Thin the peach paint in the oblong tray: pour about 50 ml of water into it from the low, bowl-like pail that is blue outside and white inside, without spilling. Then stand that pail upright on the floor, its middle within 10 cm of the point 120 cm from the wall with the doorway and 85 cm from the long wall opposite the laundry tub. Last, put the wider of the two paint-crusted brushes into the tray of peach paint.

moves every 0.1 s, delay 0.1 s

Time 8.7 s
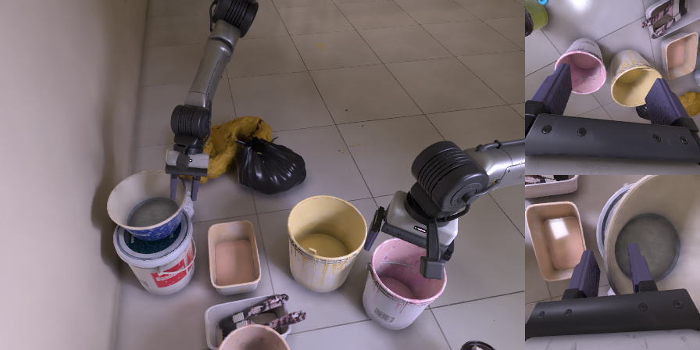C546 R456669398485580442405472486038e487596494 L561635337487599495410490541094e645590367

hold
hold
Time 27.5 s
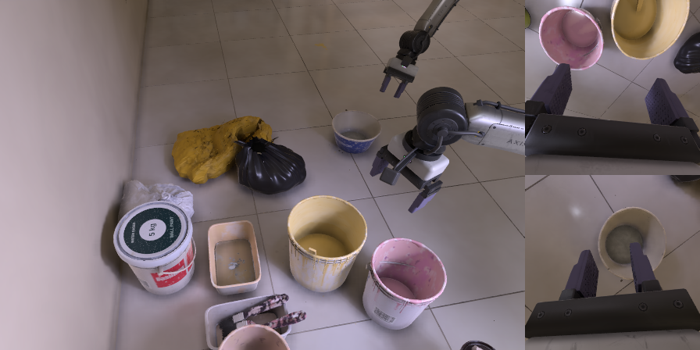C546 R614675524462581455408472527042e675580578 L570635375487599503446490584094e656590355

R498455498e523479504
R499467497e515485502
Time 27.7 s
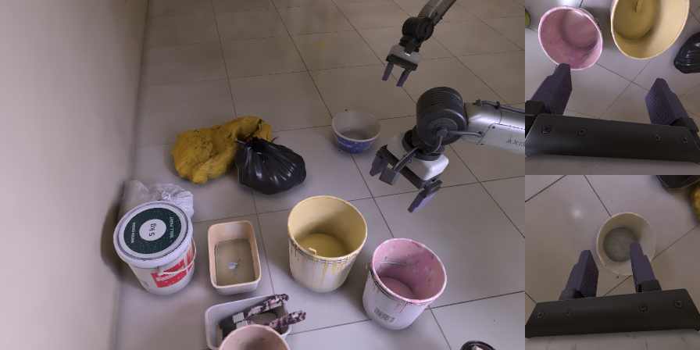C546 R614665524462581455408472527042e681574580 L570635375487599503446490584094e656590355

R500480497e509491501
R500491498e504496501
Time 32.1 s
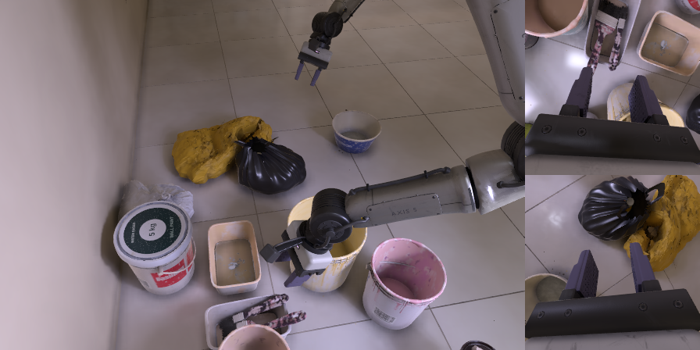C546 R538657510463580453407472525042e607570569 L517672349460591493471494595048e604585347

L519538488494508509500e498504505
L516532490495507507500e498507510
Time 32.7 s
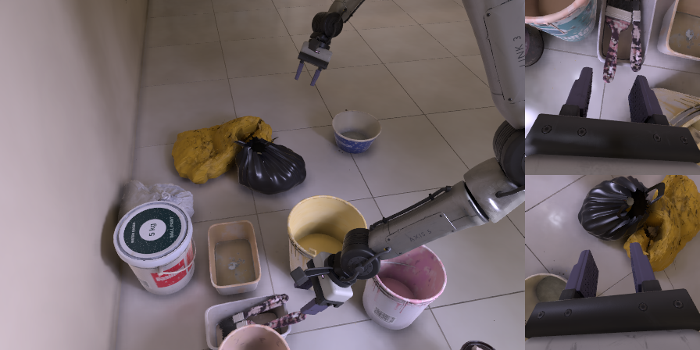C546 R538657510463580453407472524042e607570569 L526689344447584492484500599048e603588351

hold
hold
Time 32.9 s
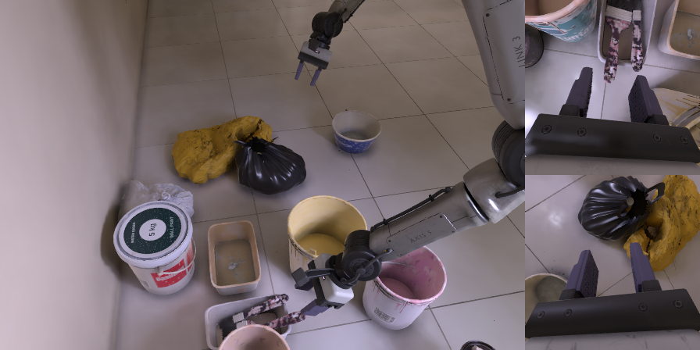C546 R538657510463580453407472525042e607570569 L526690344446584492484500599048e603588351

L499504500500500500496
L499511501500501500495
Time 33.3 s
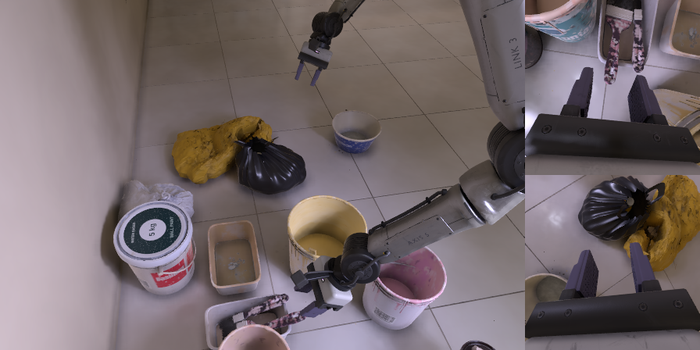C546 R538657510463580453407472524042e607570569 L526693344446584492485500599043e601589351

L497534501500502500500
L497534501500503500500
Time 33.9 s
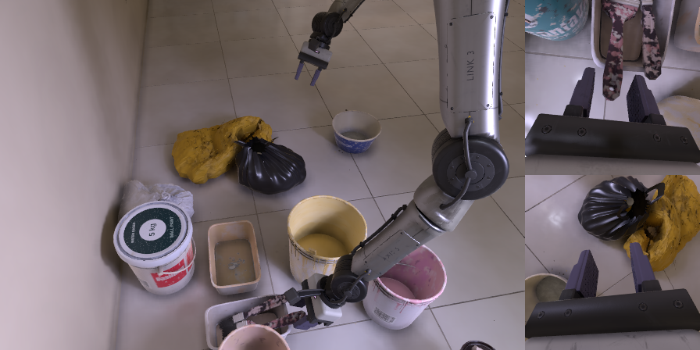C546 R538657510463580453407472525042e607570569 L524711344446584494489500599043e584598357

L497511500
L498507499
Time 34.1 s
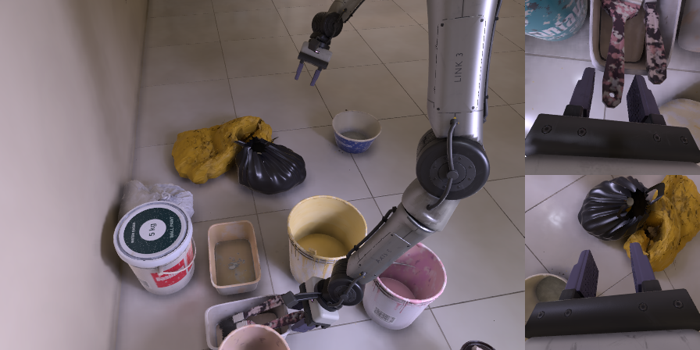C546 R538657510463580453407472525042e607570569 L523714344446584494489500599043e579600359

hold
hold
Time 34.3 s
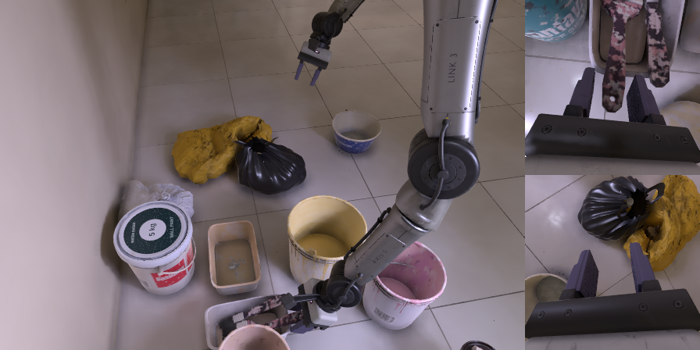C546 R538657510463580453407472525042e607570569 L522715344446584494489500599043e576601360

hold
hold
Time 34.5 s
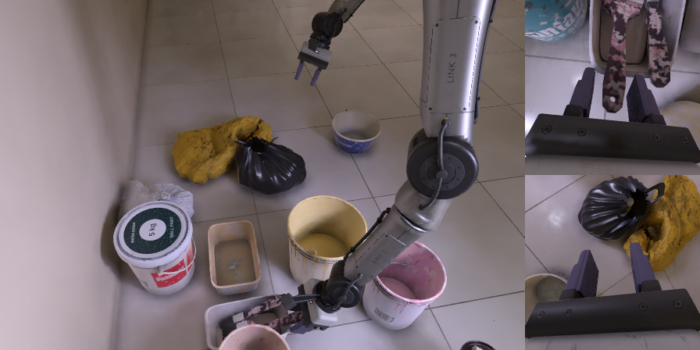C546 R538657510463580453407472525042e607570569 L522715344446584494489500599043e576601360

L500500500500500500460
L500500500500500500460
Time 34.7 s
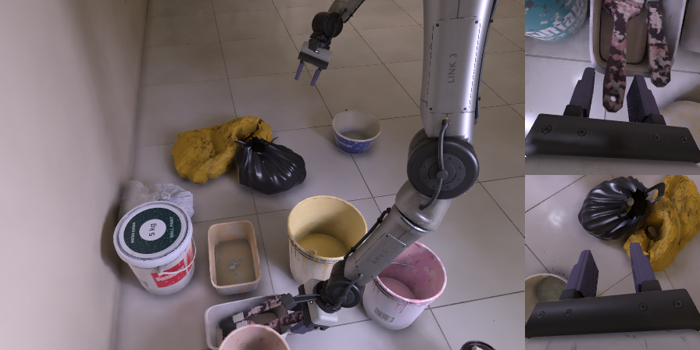C546 R538657510463580453407472525042e607570569 L523715344446584494489500599043e576601360

L500500500500500500460
hold
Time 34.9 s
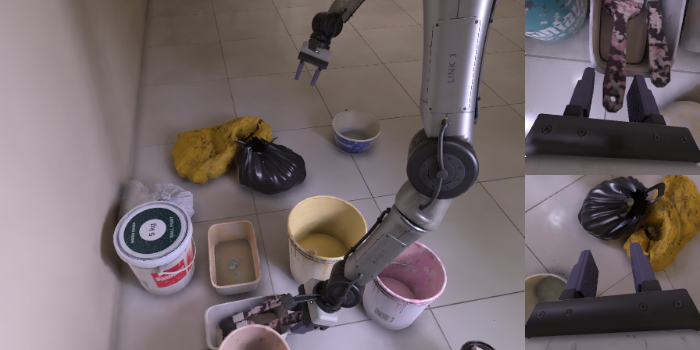C546 R538657510463580453407472525042e607570569 L522715344446584494489500599041e576601360

L500500500500500500464
hold
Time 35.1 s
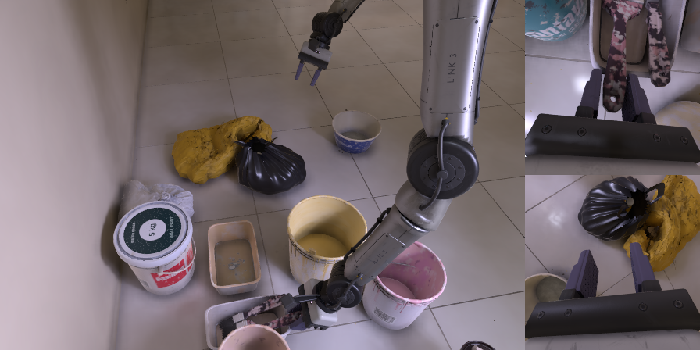C546 R538657510463580453407472525042e607570569 L522715344446584494489500599023e576601360

hold
hold
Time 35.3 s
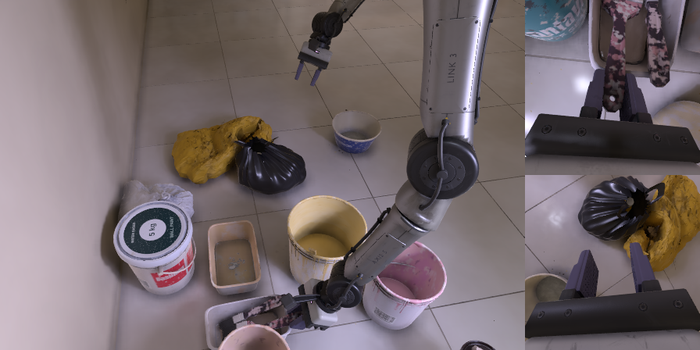C546 R538657510463580453407472525042e607570569 L523715344446584494489500599022e576601360

hold
L500497501
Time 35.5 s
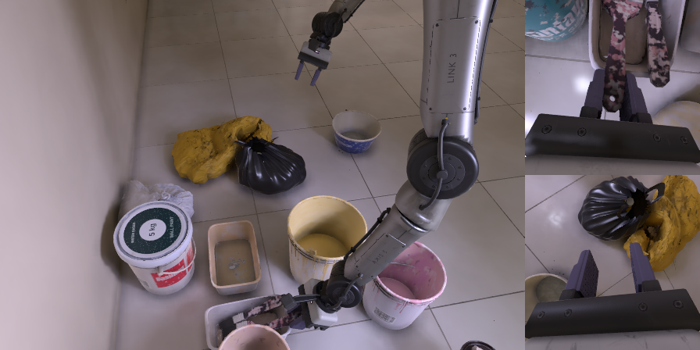C546 R538657510463580453407472525042e607570569 L522715344446584494489500599022e576601360

L501493501
L500484500500501500500
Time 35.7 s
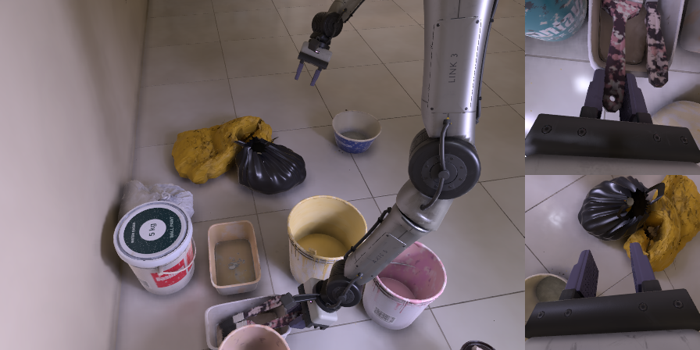C546 R538657510463580453407472525042e607570569 L522715344446584494489500599022e576601360

L499474499500502501500
L497463498500504501500
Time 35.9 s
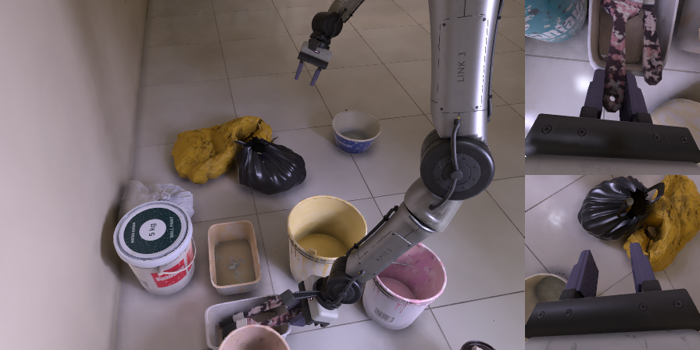C546 R538657510463580453407472524042e607570569 L522711344447584494490500599022e580599358

L496455499500505501500
L494451501500507501500
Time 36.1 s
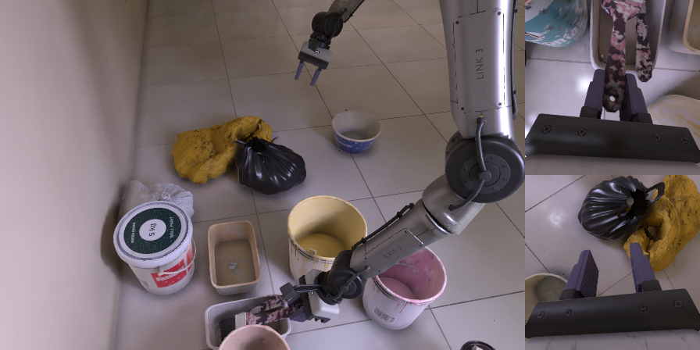C546 R538657510463580453407472524042e607570570 L522705344446584495491500600022e587595353

L492451503500510501500
L490456507501513500500e506470463
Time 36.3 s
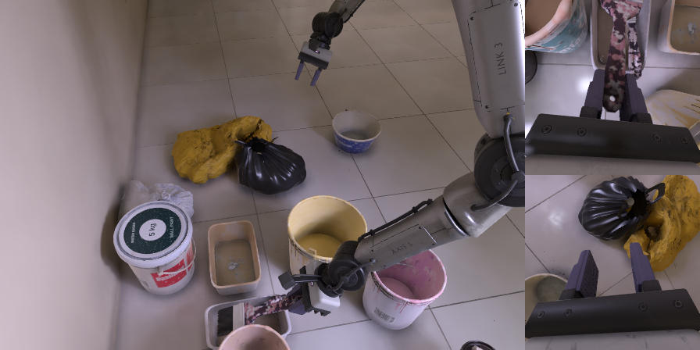C546 R538657509463580453407472525042e607570570 L521693344446584498498500600022e593589346

L488463511501515500500e497473465
L488470515500517500500e488476467
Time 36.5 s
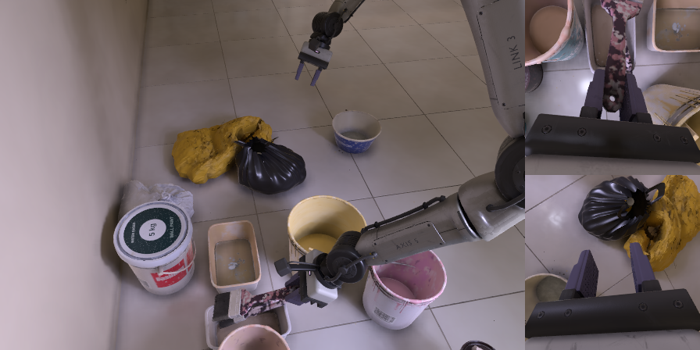C546 R538657509463580453407472525042e607570570 L519684346446584504507500600022e595583338

L488474517500518501500
L489478515500517501500
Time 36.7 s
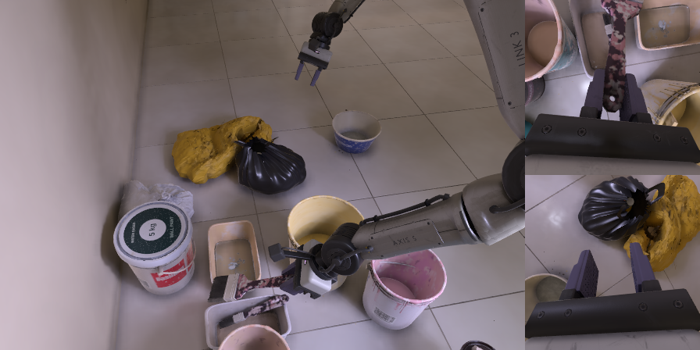C546 R538657509463580453407472524042e607570570 L517678349447584510519500598022e593578331

L492482513501514500500e476481476
L494487509501510500500e480485482
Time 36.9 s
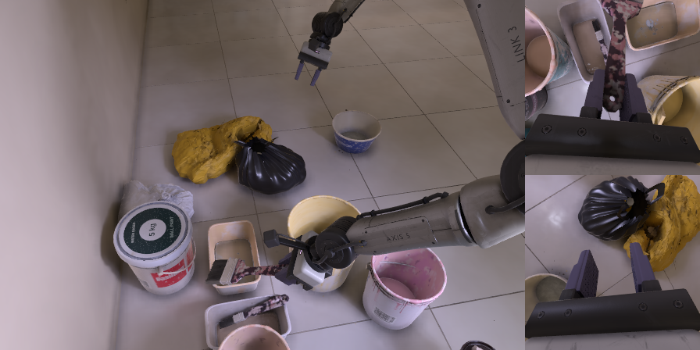C546 R538657510463580453407472525042e607570570 L515674352448584516531500595022e588573325

L496492505500506500500
L499497503500503500500
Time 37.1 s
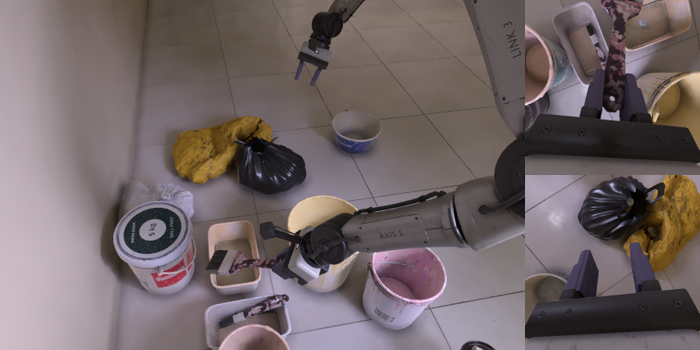C546 R538657509463580453407472525042e607570570 L514671354450584520537500593022e584570321

hold
L501500501
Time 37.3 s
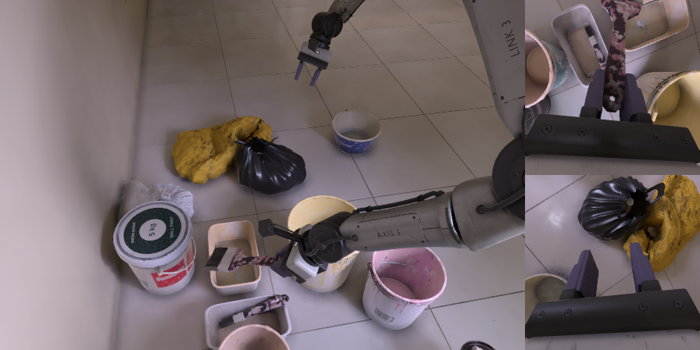C546 R538657509463580453407472525042e607570569 L513671354450584520538500592022e583569320

hold
hold
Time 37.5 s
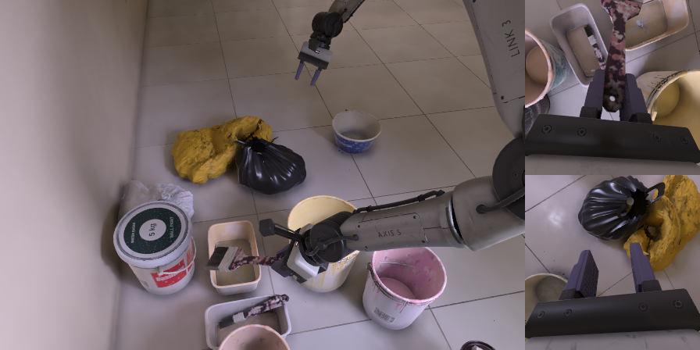C546 R538657510463580453407472525042e607570569 L514671355450584521538500592022e583569320

L498502501500502501500
L497505503500504500500
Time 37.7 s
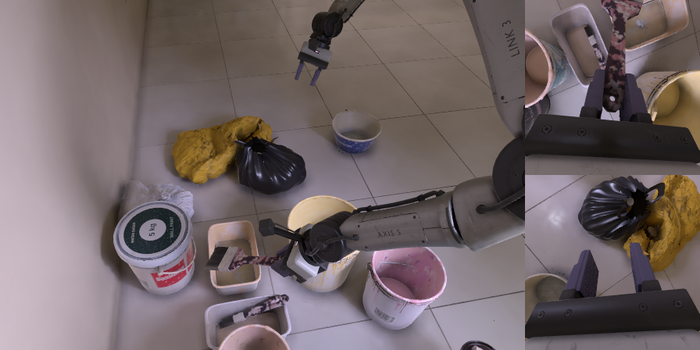C546 R538657510463580453407472525042e607570569 L513671355450584521538500592022e583569320

L495509505499508499500
L493513507499511498500
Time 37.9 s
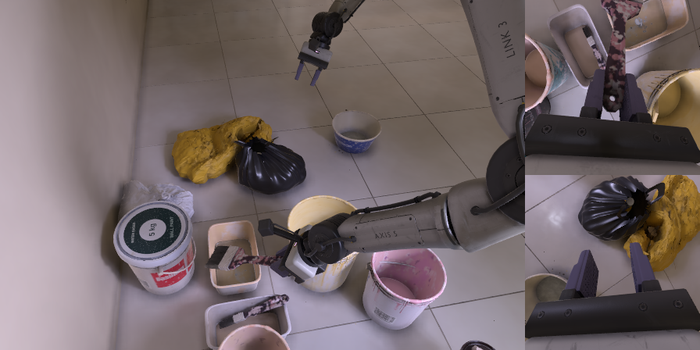C546 R538657510463580453407472525042e607570569 L513672355451584522542500591022e581570320

L491517509499514498500
L490520510498516498500e452503498
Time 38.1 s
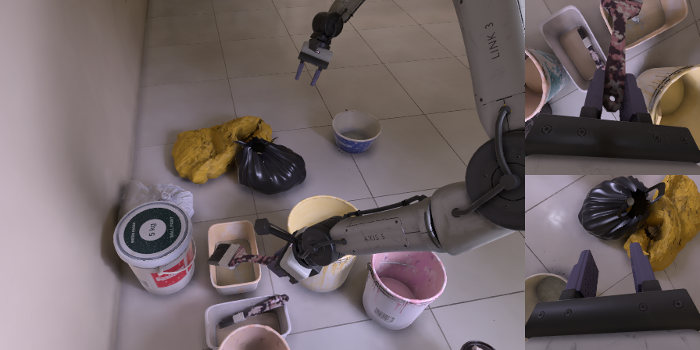C546 R538657510463580453407472525042e607570569 L512675357455585526550500587022e576570319

L490521510498517497500e448503500
L490522510498518497500e447504505
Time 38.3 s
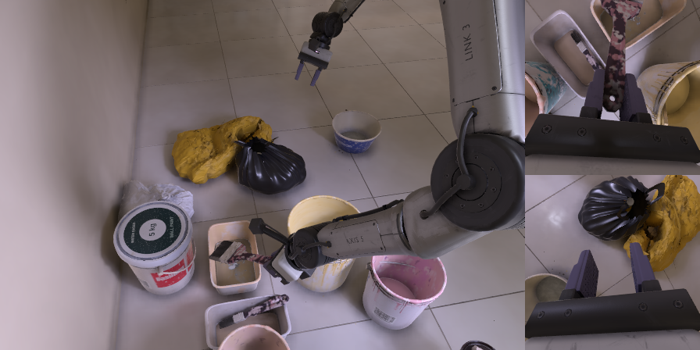C546 R538657509463580453407472525042e607570569 L509680359459586530560501580022e566571319

L492524509498516497500
L493525508498514497500
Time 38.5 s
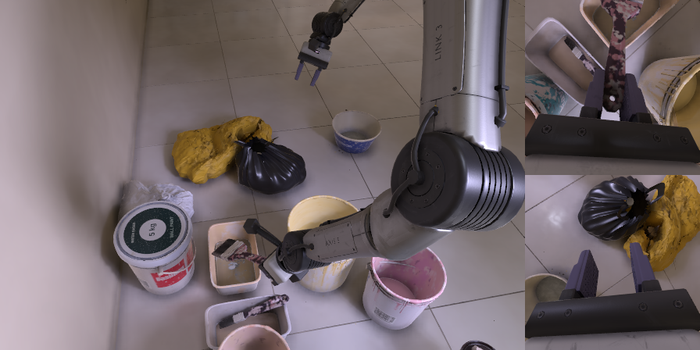C546 R538657510463580453407472525042e607570569 L507684361465588533569500572022e556572320

L495529507498510498500
L496531505499507499500
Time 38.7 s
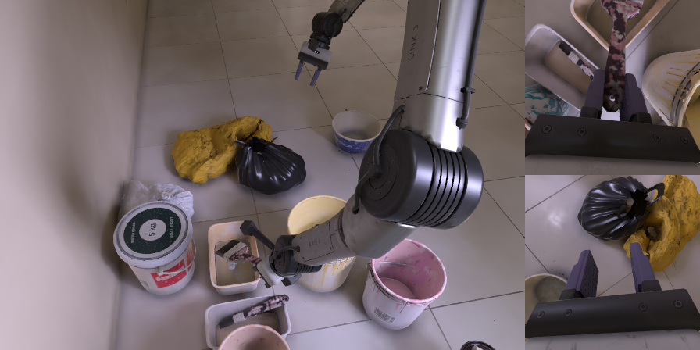C546 R538657509463580453407472525042e607570569 L506690363470589535576500566022e547574323

L499534504
L499533503
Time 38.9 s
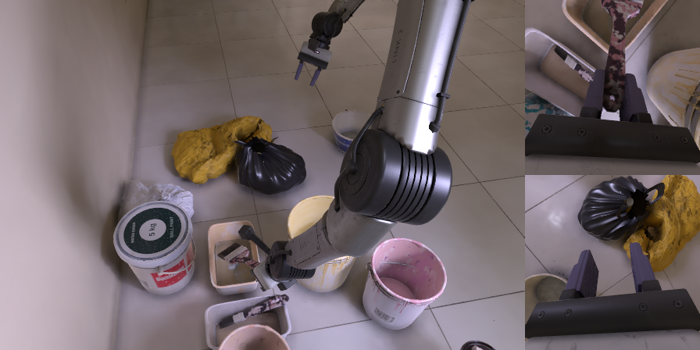C546 R538657509463580453407472525042e607570569 L505695363471589535578500563022e542578328

L500530502
L500524501
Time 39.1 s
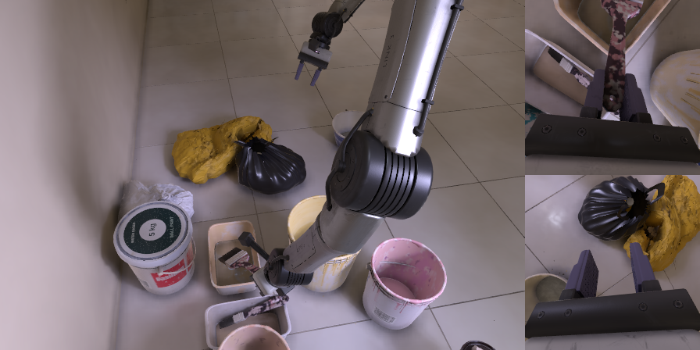C546 R538657510463580453407472525042e607570569 L505702364472589536578500562022e541583335

L500518500
L500512500
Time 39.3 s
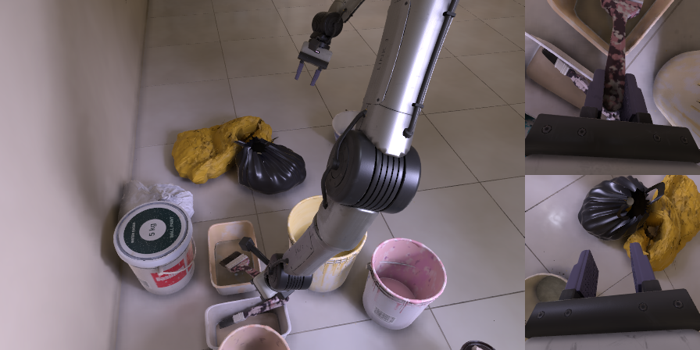C546 R538657510463580453407472524042e607570569 L505707364472589536578500562022e540588340

L500507499
L500504499
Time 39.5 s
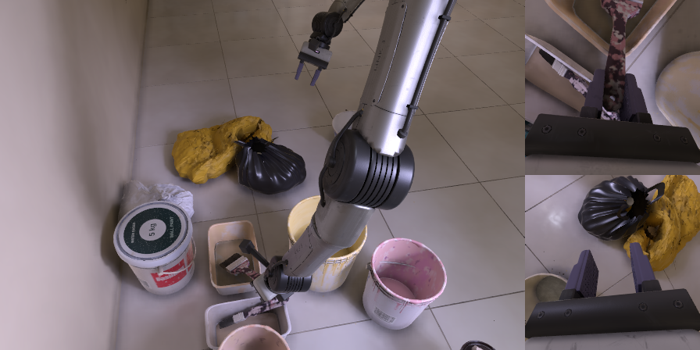C546 R538657510463580453407472525042e607570569 L505710364472589536578500562022e540590344

hold
L500501500
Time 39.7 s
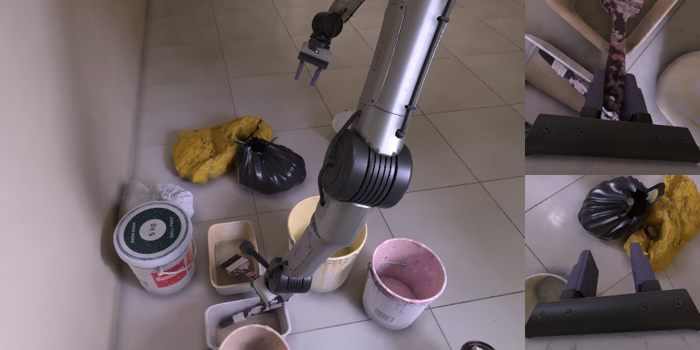C546 R538657510463580453407472525042e607570569 L505711364472589536578500562022e540591345

hold
hold
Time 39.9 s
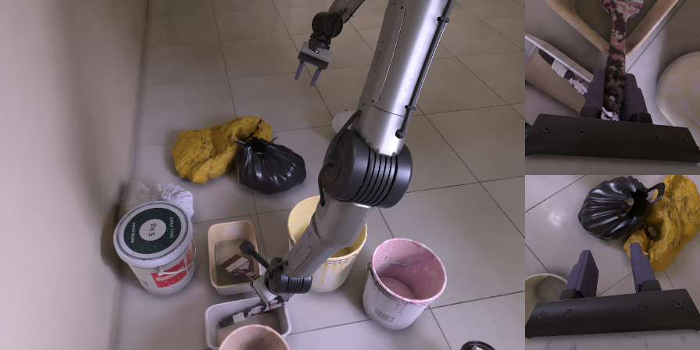C546 R538657510463580453407472525042e607570569 L504711364471589536578500562022e540591346

L500500500499500499524
hold
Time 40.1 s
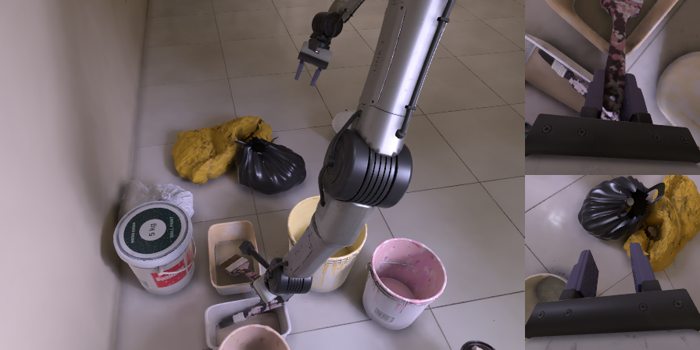C546 R538657510463580453407472525042e607570569 L504711364471589536578500562022e540592346

hold
L501501500500500500500
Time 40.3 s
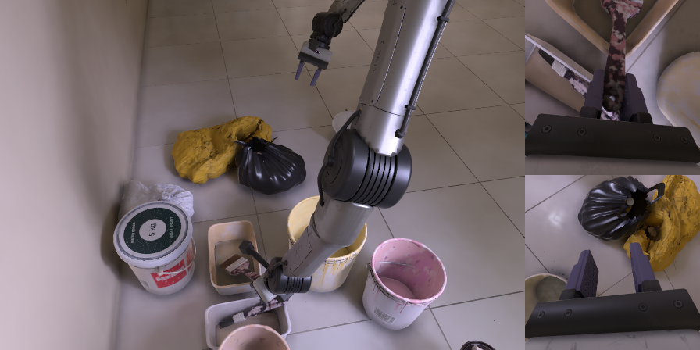C546 R538657510463580453407472525042e607570569 L504711364472589535578500562027e540591345

hold
hold
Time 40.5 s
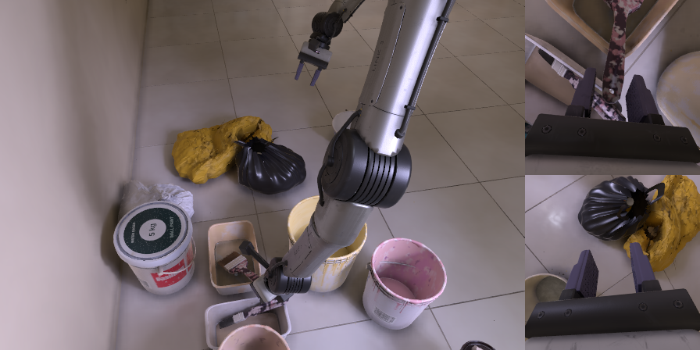C546 R538657510463580453407472525042e607570569 L504711364472589535578500562040e540591346

L500499500
L501496499
